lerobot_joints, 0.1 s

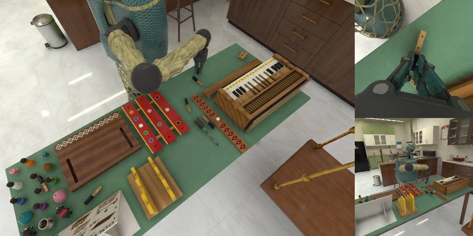R joints 109 28 77 130 101 76 -16, 484 34 52, -1 0 -100, 91 42 -1, 12. Torso joints 456. Base. Camera 904 -714 890, -31 38 -87, 79 62 -1
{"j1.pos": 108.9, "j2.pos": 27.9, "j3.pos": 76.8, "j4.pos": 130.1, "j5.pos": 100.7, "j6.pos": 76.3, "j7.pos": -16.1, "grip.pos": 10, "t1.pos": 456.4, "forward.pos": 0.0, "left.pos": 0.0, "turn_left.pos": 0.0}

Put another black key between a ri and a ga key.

{"j1.pos": 111.8, "j2.pos": 27.5, "j3.pos": 78.1, "j4.pos": 126.8, "j5.pos": 105.3, "j6.pos": 77.4, "j7.pos": -9.1, "grip.pos": 6, "t1.pos": 456.4, "forward.pos": -0.2, "left.pos": 0.0, "turn_left.pos": 0.0}
